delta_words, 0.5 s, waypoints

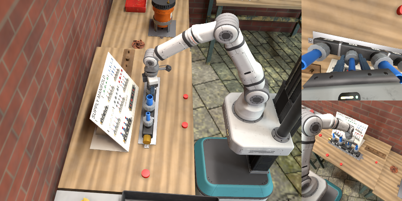R 10 1173 1022, 0 100 0, 22 0 -98, 42. Base. Camera 1276, 1 78 63, 100 -1 0

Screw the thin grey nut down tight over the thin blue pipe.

R right 1 cw 11 open 10 B500500500
